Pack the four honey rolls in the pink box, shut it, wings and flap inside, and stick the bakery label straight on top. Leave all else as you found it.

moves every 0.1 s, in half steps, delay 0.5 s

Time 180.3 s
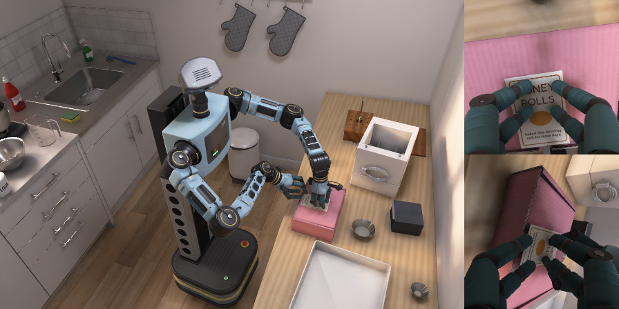C541 R555798525577564502564423502020t519482631i519518631m481518631r481484630e475761457 L576805514510599494447500415022t518519632i519481631m481481631r481519631e551746591

hold
R501502502
hold
hold
R500500500
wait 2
R483490485t500488500i500512500m500512500r500488500e491488482 L499500503
R465480468499500503500m500513500 L503488501t500498500i500501500r500501501
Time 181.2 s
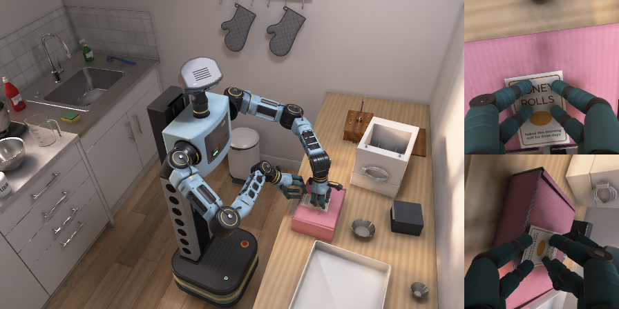C541 R555798525577564502564423502020t519482631i519518631m481518631r481482631e475761458 L576805514510599494447500415022t518519632i519481631m481481631r481519631e551746591

R451462444500500507500 L516482495496504491500t500495498i500506498m500505498r500494498
R448446424500500514500r500495500 L530480487491510487500t500491497i500512496m500511496r500488496
R449432412499500517500 L536486486489514483500t500490496i500515495m500514495r500484494
R452426405499500520500i500501500 L534496487490514485500t500502501i500497501m500497501r500502501
R454426406500500522500e436428439 L523510492i500493503m500493503
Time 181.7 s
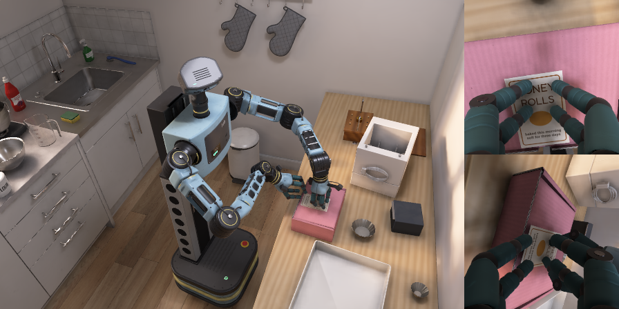C541 R553797524577564502564423502036t519473631i519526631m481526631r481474631e474760456 L576804514510599494447500415022t518519632i519481631m481482631r481520631e552746591

R456428409500500522500 L511520495
R461438420499502520500 L502520499
R470448436498502516500
R481468460
R491484479 L499506503m500499501e501496497
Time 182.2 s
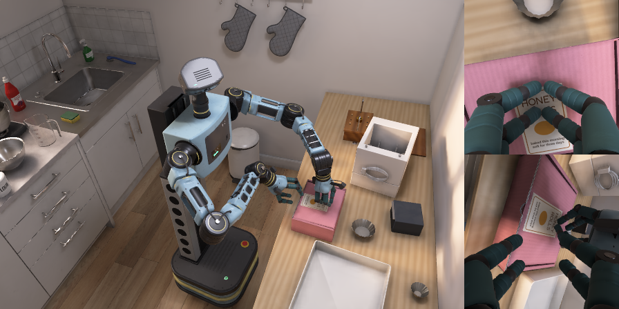C541 R544787509570571502571430502044t519470631i519530631m481531631r481470631e463749443 L582802511517598488441500419006t518512629i519490629m481489628r481510629e552745592

L499496503r500503501
L496484505499500498500
L479478512495504496500
L457476521492510491500r500501501
L433482532488514486500
